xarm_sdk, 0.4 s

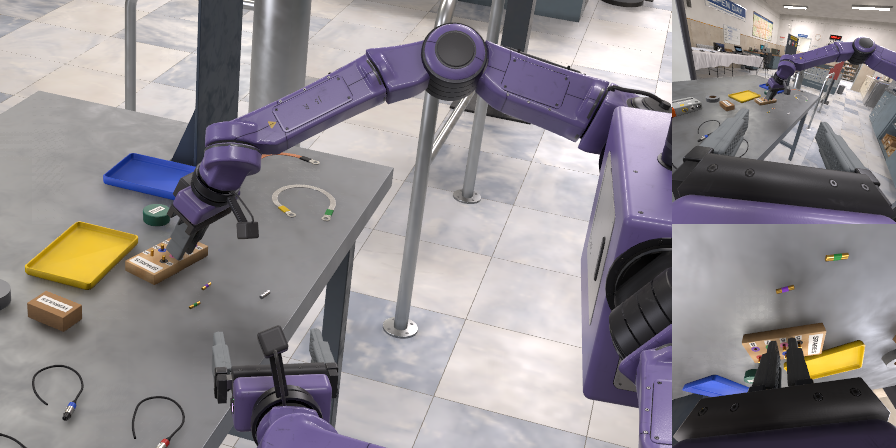R 711 -155 42, 39 -16 -91, 39 92 0, 14. L 481 279 197, 35 -93 -7, -93 -35 1, 94. Camera 285 1258 894, 12 -87 -48, -98 -18 9
right.set_servo_cartesian([710.7, -155.1, 41.8, 179.8, 25.0, 156.9])
right.set_gripper_position(126)
left.set_servo_cartesian([481.0, 279.4, 197.1, 174.3, -86.0, -63.5])
left.set_gripper_position(850)

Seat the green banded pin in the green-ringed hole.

right.set_servo_cartesian([697.1, -135.9, 65.4, 160.6, 14.7, 134.9])
right.set_gripper_position(198)
left.set_servo_cartesian([480.7, 279.0, 197.4, 174.6, -86.0, -63.9])
